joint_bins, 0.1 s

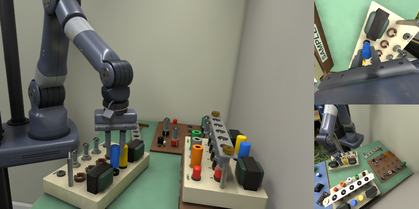R joints 69 29 89 0 61 33, 215 -405 925, 0 0 -100, -98 20 0, 25. Torso joints 449. Base. Camera 33 -991 1255, 44 85 -29, 89 -44 7

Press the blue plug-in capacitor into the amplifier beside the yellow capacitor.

128 130 129 128 126 128 0 128 128 128 128
